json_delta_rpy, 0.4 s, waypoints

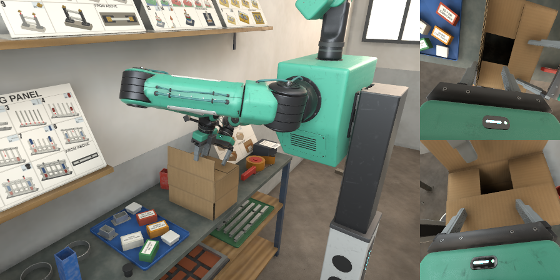R 503 10 1009, -4 72 -70, 100 5 0, 109. L 481 118 1075, 20 1 -98, 6 -100 0, 54. Base. Camera -259 976 1619, 58 -72 -39, -78 -63 1

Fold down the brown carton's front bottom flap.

{"right": {"position": {"x": -0.5, "y": -2.8, "z": -3.6}, "rotation": {"roll": -0.4, "pitch": -0.1, "yaw": 0.1}}, "left": {"position": {"x": 0.6, "y": -56.3, "z": -44.3}, "rotation": {"roll": 0.8, "pitch": -10.7, "yaw": 0.1}}, "base": {"forward": 0.0, "left": 0.1, "turn_left": 0.0}}
